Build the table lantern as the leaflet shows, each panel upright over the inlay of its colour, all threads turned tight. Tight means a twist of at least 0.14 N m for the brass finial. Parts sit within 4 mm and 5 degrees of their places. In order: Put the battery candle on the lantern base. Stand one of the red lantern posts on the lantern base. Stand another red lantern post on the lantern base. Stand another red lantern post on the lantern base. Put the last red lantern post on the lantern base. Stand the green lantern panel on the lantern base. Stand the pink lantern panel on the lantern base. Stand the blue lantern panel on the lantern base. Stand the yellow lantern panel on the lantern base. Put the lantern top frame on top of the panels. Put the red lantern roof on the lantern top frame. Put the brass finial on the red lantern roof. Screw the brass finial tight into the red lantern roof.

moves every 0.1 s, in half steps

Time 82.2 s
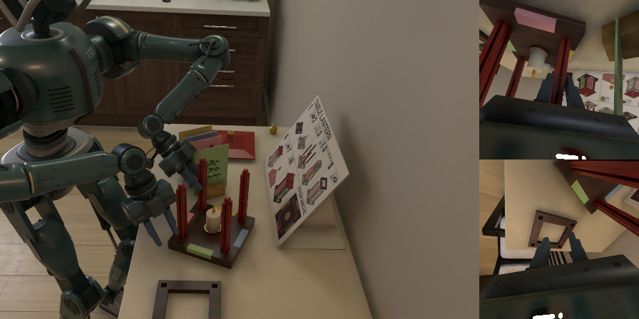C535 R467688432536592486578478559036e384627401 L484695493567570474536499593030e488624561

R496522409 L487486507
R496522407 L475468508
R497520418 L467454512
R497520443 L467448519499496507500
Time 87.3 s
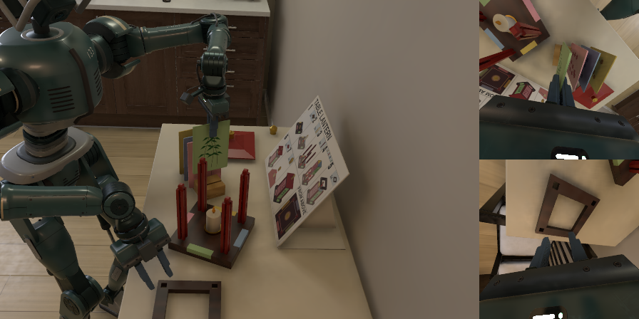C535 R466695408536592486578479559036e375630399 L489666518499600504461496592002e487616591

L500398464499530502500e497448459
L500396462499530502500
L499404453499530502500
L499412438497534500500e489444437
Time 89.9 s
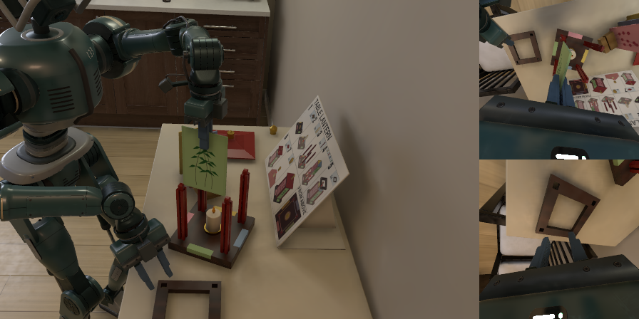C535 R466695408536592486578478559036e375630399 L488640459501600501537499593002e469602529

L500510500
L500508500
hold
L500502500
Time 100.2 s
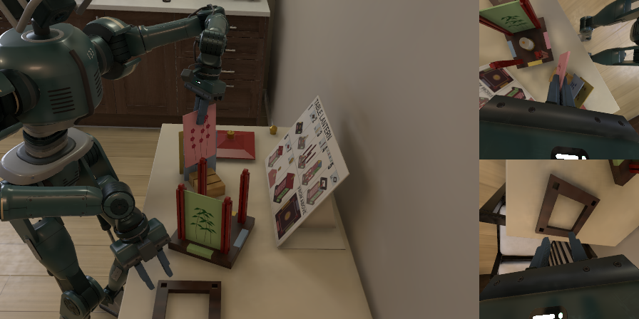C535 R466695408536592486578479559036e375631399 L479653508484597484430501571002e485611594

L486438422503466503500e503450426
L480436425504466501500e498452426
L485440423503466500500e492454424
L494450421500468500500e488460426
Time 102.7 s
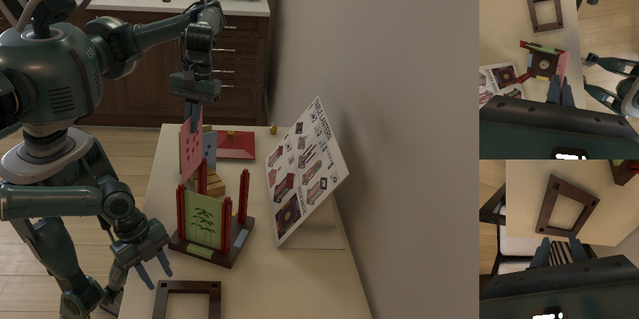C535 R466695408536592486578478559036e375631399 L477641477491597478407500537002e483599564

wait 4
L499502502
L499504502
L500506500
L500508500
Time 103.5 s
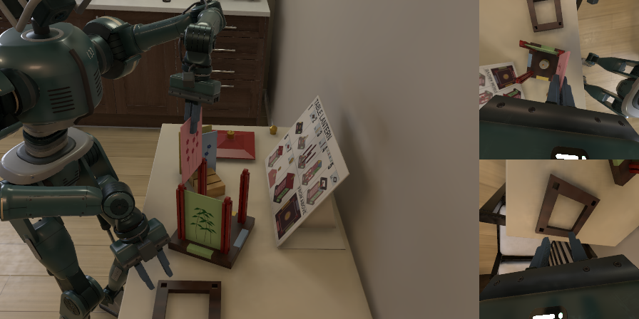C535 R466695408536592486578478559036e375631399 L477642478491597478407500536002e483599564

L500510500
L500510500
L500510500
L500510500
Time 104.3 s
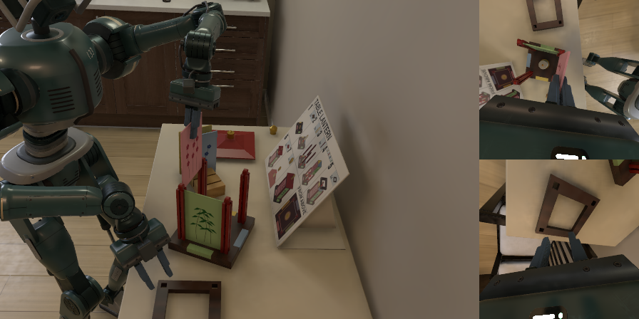C535 R466695408536592486578478559036e375631399 L477646478491597478407500537002e484601565

hold
L500506497
L500516497502500501500
L500530500
L500540500
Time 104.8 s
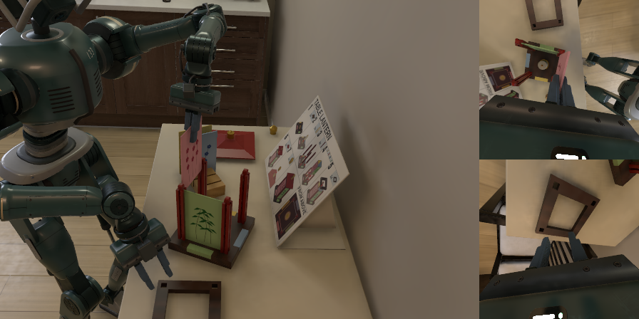C535 R466695408536592486578478559036e375631399 L477648477491597478407499537002e485602564

L500552500
L500560500
L500564500
L500566500e505520497
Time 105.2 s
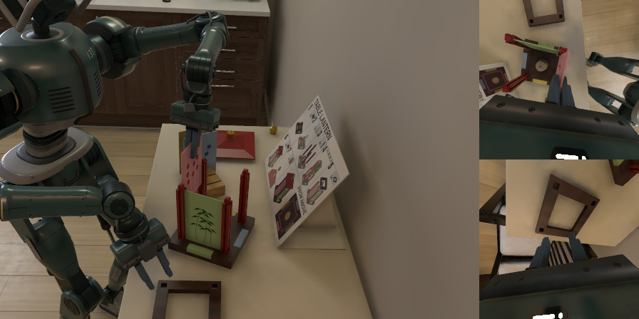C535 R466695408536592486578478559036e375631399 L477662477491597478407499537002e486608564

L500568500e505522497
L502568501
L502566501
L500562500
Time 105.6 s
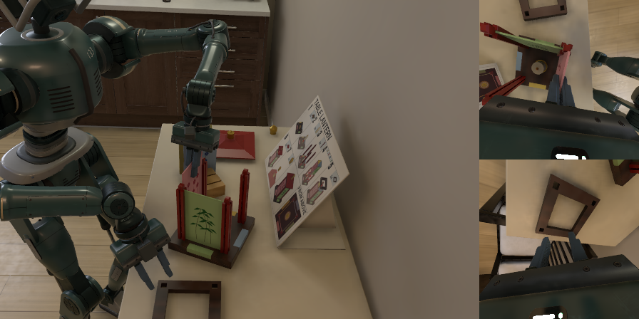C535 R466695408536592486578478559036e375630399 L477676478490597478407499537002e488614564

L500550500
L500536500
L500522500
L500514500
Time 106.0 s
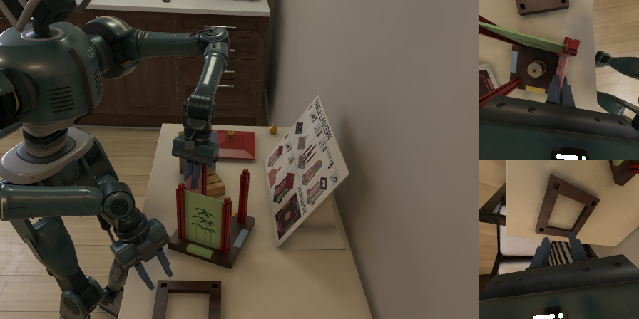C535 R466695408536592486578478559036e375630399 L477685478490597478407499537002e488618563

L500506500
hold
hold
L500502500500500500517
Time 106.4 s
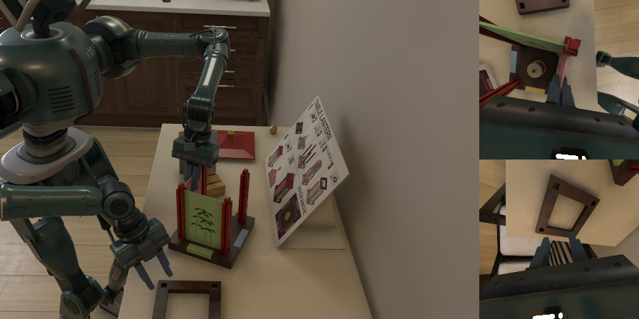C535 R466695408536592486578478559036e375630399 L477686478491597478407499537003e488618563

hold
hold
hold
L500492503
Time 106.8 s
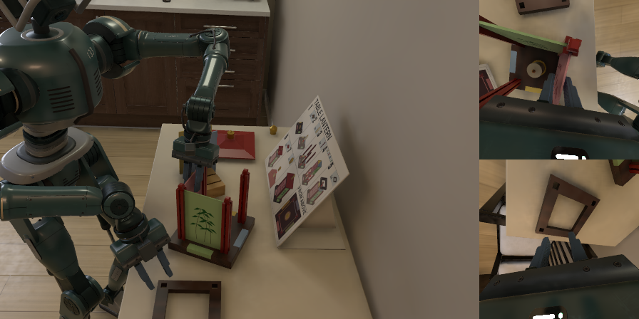C535 R466695408536592486578478559036e375630399 L477686478490597478407499537019e488618563

L502480504
L504462511501502498500
L504442521501504498500
L504432539503510497505
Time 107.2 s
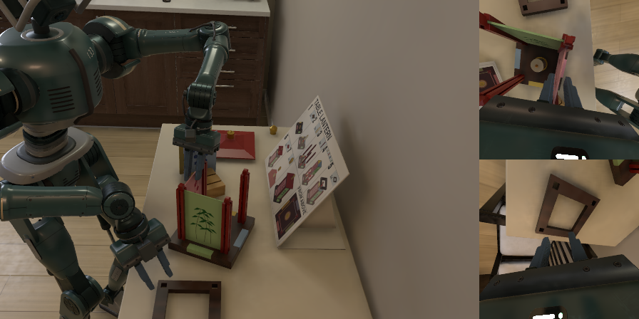C535 R466695408536592487578478559036e375630399 L478676481491597479408500539020e488615566

L502434561505520494500
L502448584509530492500
L501472598510536490500e494482572
L500494608512538492500e490490579
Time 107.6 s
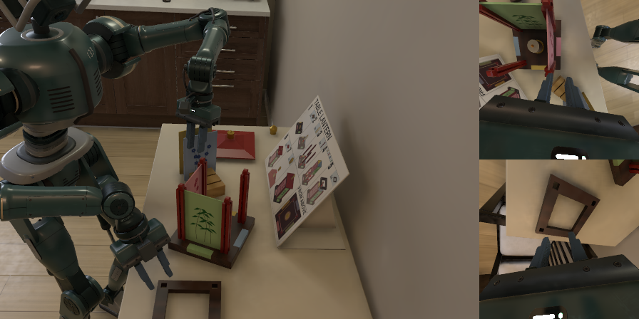C535 R466695408536592487578478559036e375631399 L478667497493599485417503556024e487609579

L502508612515540491500
L502514612513540493500
L502520612513540493500
L501526604514536496500
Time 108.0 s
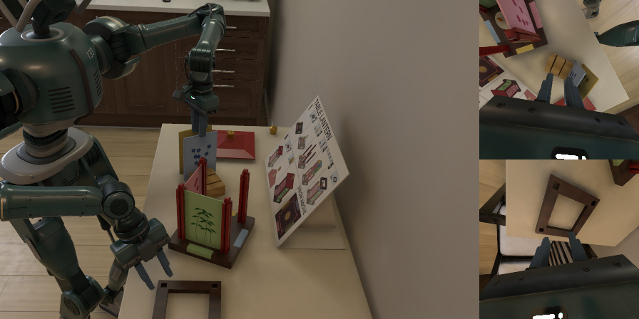C535 R466695408536592487578478559036e375631399 L479670524497600497440500580024e484611598

L503528592513532497500
L501526572510526498500
L501518547507518498500e485502532
L501510524504508498500e492500517
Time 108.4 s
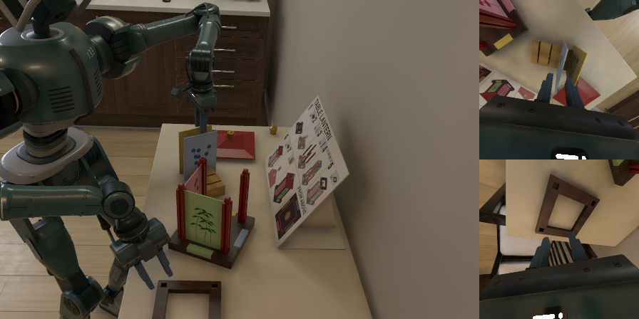C535 R466695408536592486578478559036e375631399 L479675537499600503454496589024e480614610

L501504508e497500507
hold
hold
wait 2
L500506500
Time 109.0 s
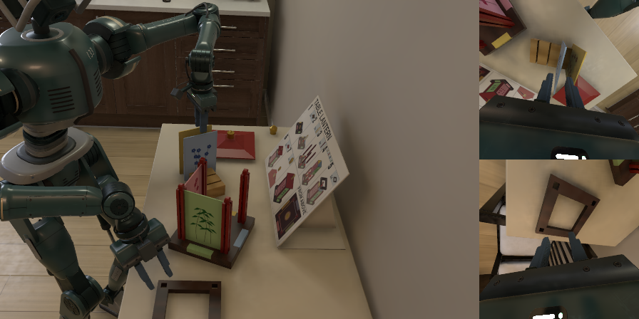C535 R466695408536592486578478559036e375631399 L479675538499600504454496589024e479614610

L500516500
L500528500502502501500
L500538503
L500542503502500501500
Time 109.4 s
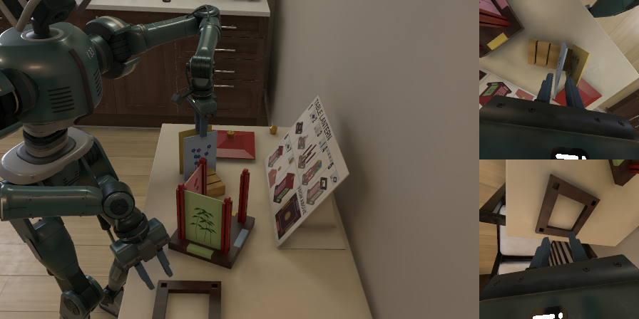C535 R466695408536592486578478559036e375631399 L479680538498600504455495589024e480616610

L499542502
L500536500
L499532502
L500522503
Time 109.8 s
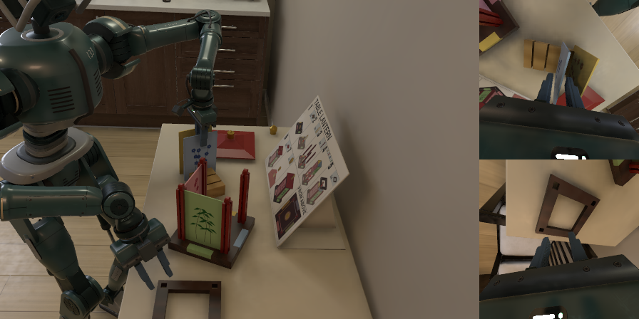C535 R466695408536592486578478559036e375631399 L479688538498600505455495589024e481620609

L500512500
L500506500
hold
hold
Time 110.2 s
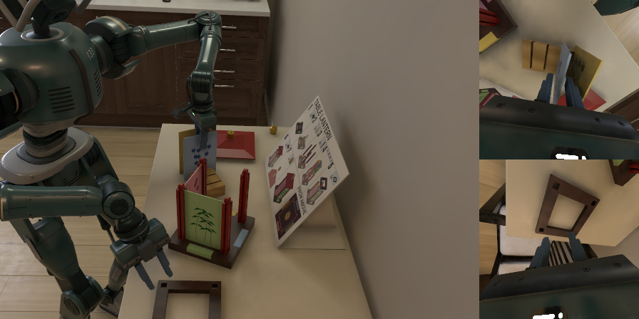C535 R466695408536592486578478559036e375631399 L479690538498600505455495589024e481620609

L500498500500500500476
hold
L500500500
hold
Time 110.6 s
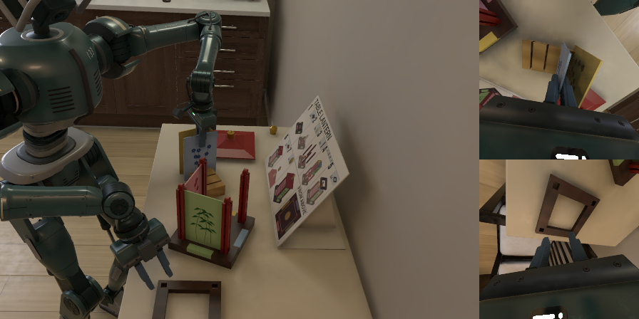C535 R466695408536592486578478559036e375631399 L479690538498600505455495589003e481620609

hold
hold
hold
hold
L500490500
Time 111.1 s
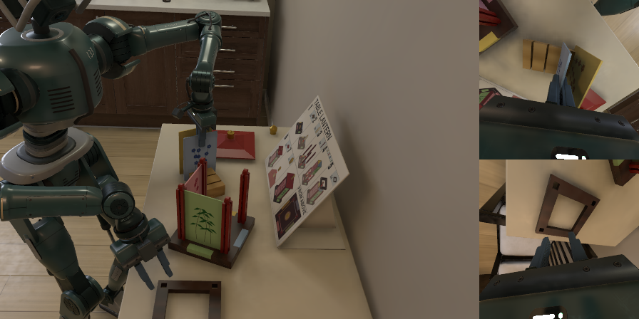C535 R466695408536592486578478559036e375631399 L479690538498600505455495589002e481620609

L500476500
L500456500
L500440500
L500428497500498500500e494468501
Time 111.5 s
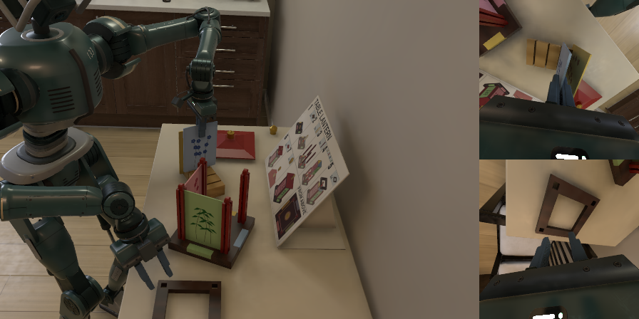C535 R466695408536592486578478559036e375631399 L479682538498600505455495589002e480618610

L501422493500494500500
L505416484500488500500
L509408476498484499500
L511404473500480497500
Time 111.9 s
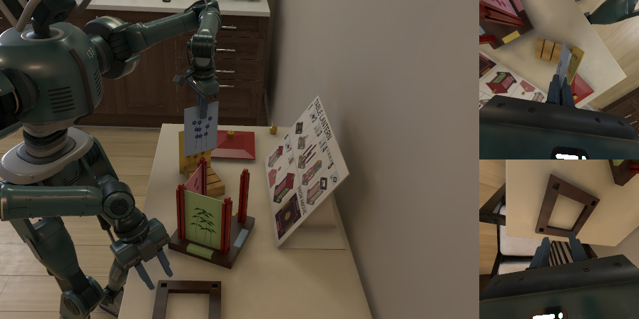C535 R466695408536592486578478559036e375631399 L480661534498600504446496584002e480610608

L511404470500480497500e501452470
L513406464498478499500e500450462
L515412458498478499500e502454456
L522430441498478499500e506460438
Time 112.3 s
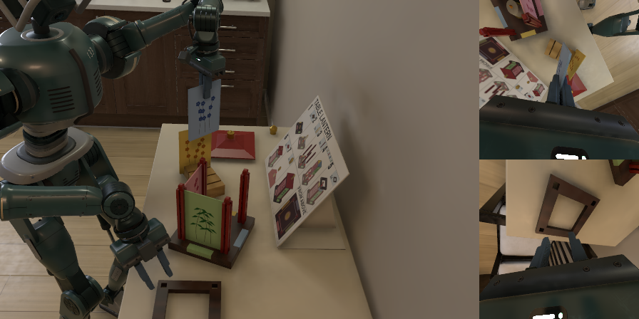C535 R466695408536592486578479559036e375631399 L483643528499600503435497576002e480600600

L530448424498478499500e509464422
L535466412499476502500e508472414
L536478408497478500500
L537490406498478499500
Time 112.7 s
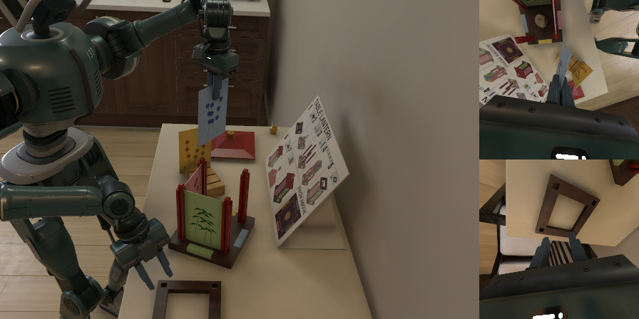C535 R466695408536592486578479559036e375631399 L491634507498600502422497562002e481594581

L538496405498478499500
L539504403500480497500
L539510403498480496500
L537512406498480496500
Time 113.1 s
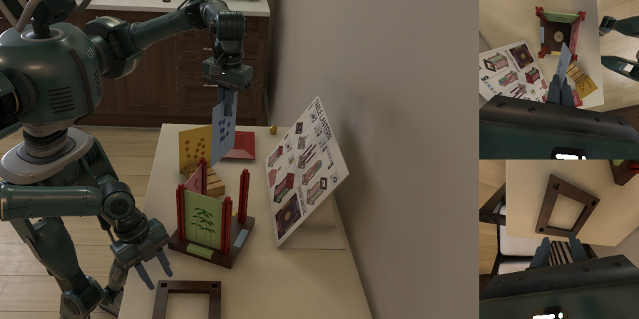C535 R466695408536592486578479559036e375631399 L498635489498600502414498550002e480594559

L537512409498482496500
L534514419497484497500
L531514433498486499500
L524512455500490497500
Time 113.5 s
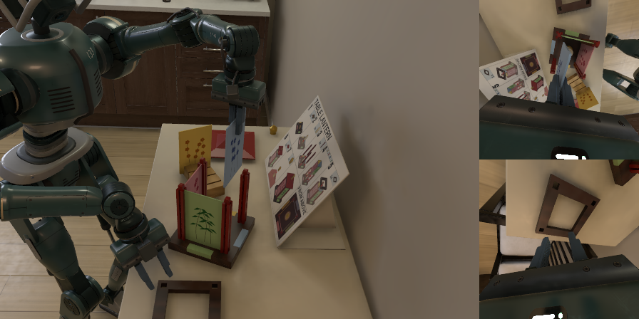C535 R466695408536592486578479559036e375631399 L505637470499600501408499538002e473598537

L513508472500494497500
L507504488
hold
hold
hold
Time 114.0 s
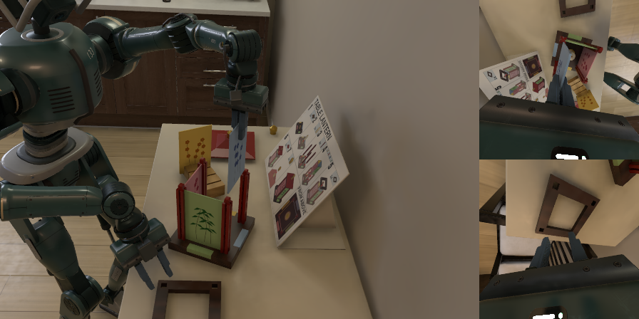C535 R466695408536592486578478559036e375631399 L506638468500600500407500537002e470600531

L500500500
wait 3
L502502501
L504504501502500501500
L504506501
L502508501
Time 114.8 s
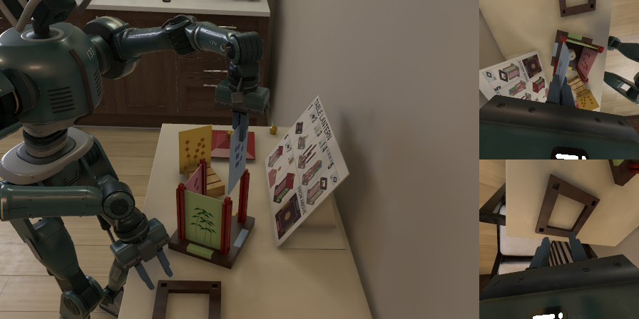C535 R466695408536592486578478559036e375631399 L507639468499600501407499537002e470601530

L502510501
L502510501
L500508500
hold
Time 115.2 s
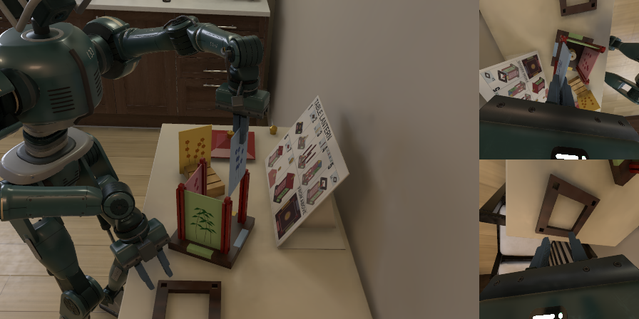C535 R466695408536592486578478559036e375631399 L507641468500600501407499537002e471601531

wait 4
L500500500
L500502500
L500506500
L499508502
L499508502
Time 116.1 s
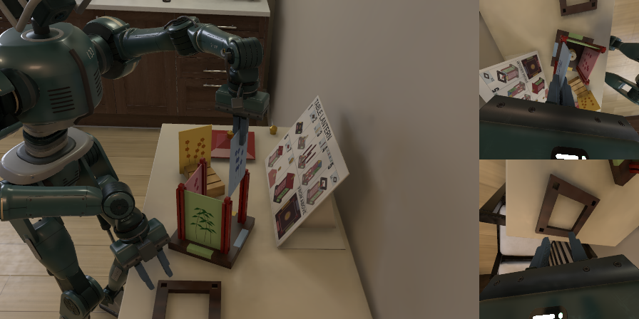C535 R466695408536592486578478559036e375631399 L507642468500600501407499537002e472601532

L500508500
L500510500
L500510500
L500508500
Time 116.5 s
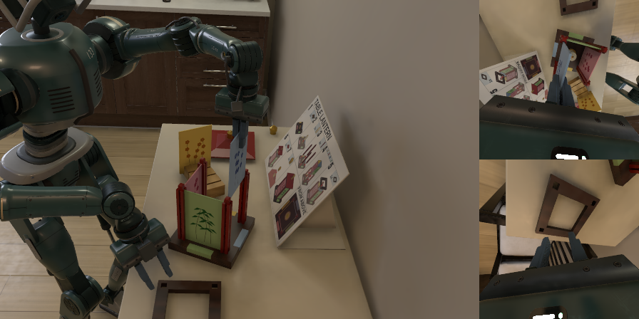C535 R466695408536592486578478559036e375631399 L507644468500600501407499537002e473602533

L500506500
L500506500
hold
hold
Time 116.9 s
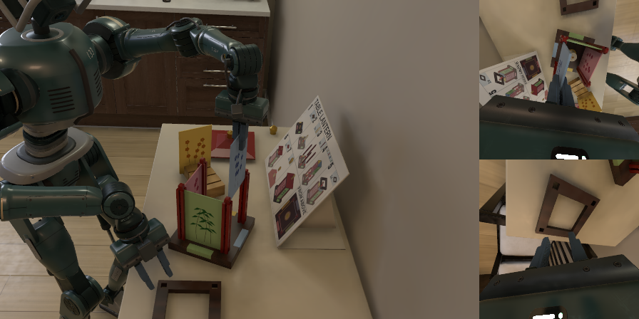C535 R466695408536592486578478559036e375631399 L507645468500600501407499537002e473603533

hold
L500506500
L500516500
L500530500
L501540498
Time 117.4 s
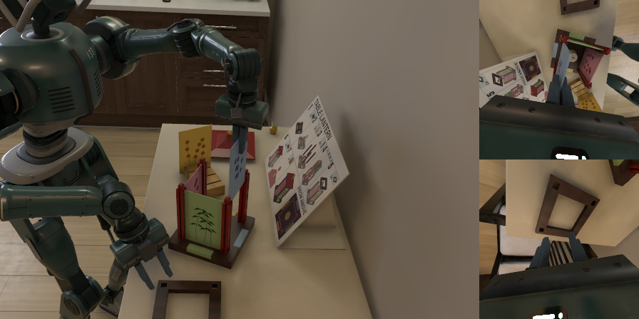C535 R466695408536592486578478559036e375631399 L507649468500600501407499537002e474604534

L500552497502498501500
L498560499
L500566500
L502566501
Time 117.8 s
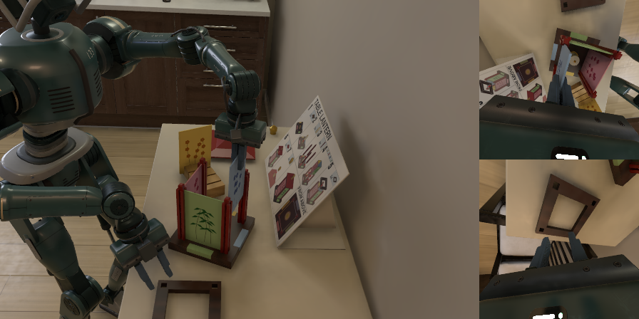C535 R466695408536592486578478559036e375631399 L507662468499600502407499536002e477610535

L500568500
L500568500
L500566500e506524499
L500562500
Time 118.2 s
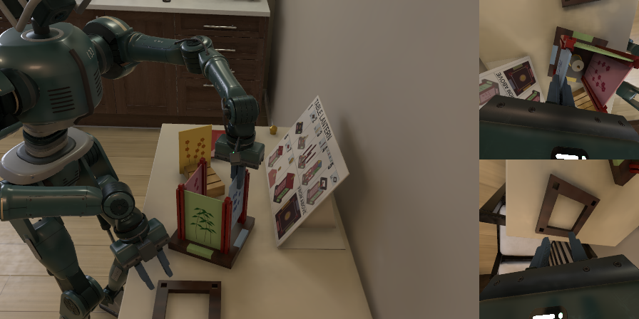C535 R466695408536592486578478559036e375631399 L507676468499600502407499536002e478616536

L500550500
L500538500
L500522500
L500512500
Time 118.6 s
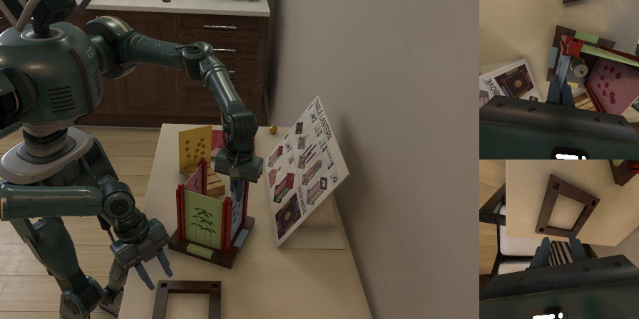C535 R466695408536592486578478559036e375630399 L507685468499600502407499536002e479620536

hold
L500502500
hold
hold
L500502500501500498517
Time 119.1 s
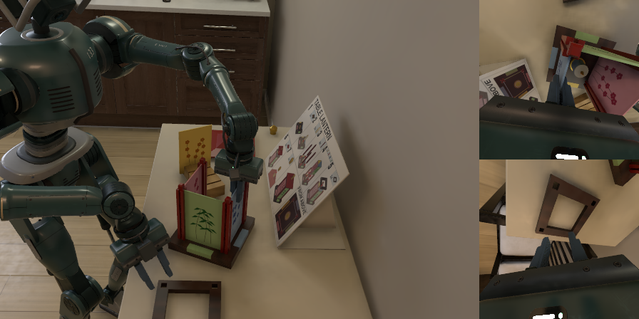C535 R466695408536592486578478559036e375630399 L507685468499600501407499536002e479620536

hold
hold
hold
L500494500
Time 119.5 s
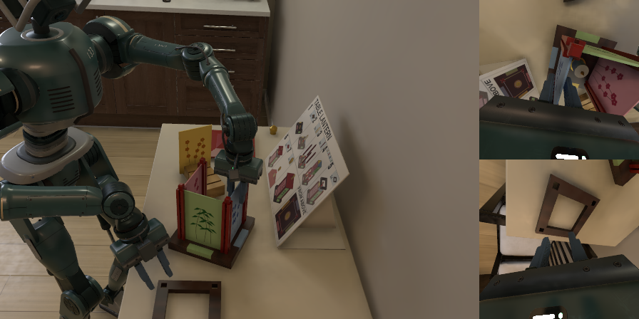C535 R466695408536592486578478559036e375630399 L507686468500600502407499536019e479620536

L500482500
L499464502
L496446505500502500500
L489442520498508499505
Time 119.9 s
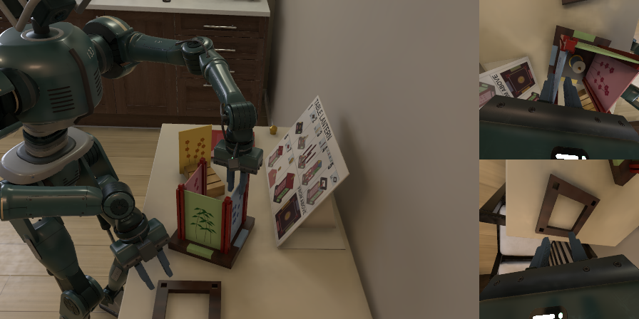C535 R466695408536592486578478559036e375630399 L506677469500600502407499537019e479617537

L478452544498514499500
L467470566500518500500
L464490584500524503500
L467506592500526503500
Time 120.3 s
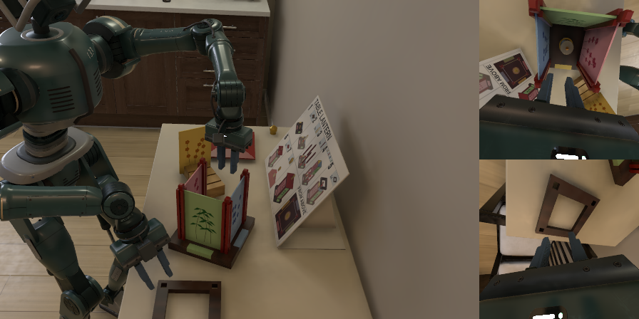C535 R466695408536592487578478559036e375630399 L500672482501600501413500549024e485609554

L474512597502524501500
L471512597503524503500
L465510598503524503500e502492594
L462508595503524503500
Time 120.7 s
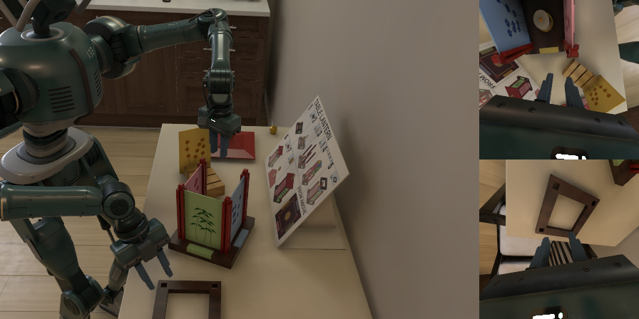C535 R466695408536592487578478559036e375631399 L493674505500600502424499565024e487608575

L458506594503524503500
L458504594503524503500
L459504595503524503500
L460504594503524503500
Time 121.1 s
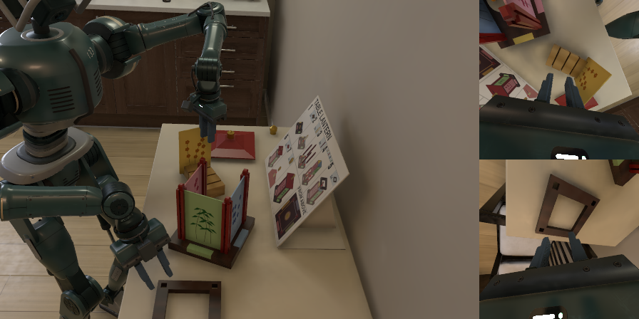C535 R466695408536592487578478559036e375631399 L484675525499600503438497578024e484609595

L460504594503524503500
L464502586502522501500
L469502577502520501500
L475502560502516501500e468510556
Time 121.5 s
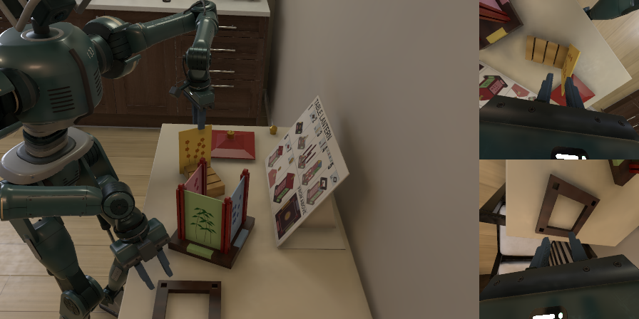C535 R466695408536592487578478559036e375631399 L477675541499600504449496586024e477613614

L483502537502510501500
L491500518502506501500
L497500507
hold
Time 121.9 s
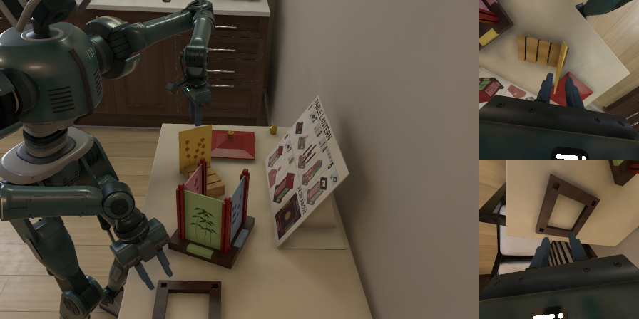C535 R466695408536592486578478559036e375631399 L475675546499600505454495589024e474614619

hold
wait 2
L500508500
L499516502
L500528503
